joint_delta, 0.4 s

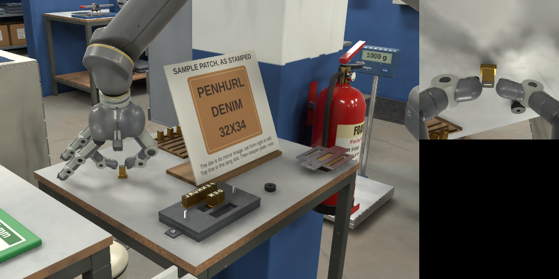R joints -5 56 -15 81 -21 44 -22, 721 -139 29, 8 -31 -95, 97 25 0, 14, tips 0 -20 157, 30 121 160, 0 17 160, -30 122 160. Torso joints 792. Base. Camera 418 760 446, 11 -93 -35, -99 -12 1

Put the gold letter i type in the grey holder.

R500498500501500501499501t500500500i500504496m500500500r500503497 B500500500
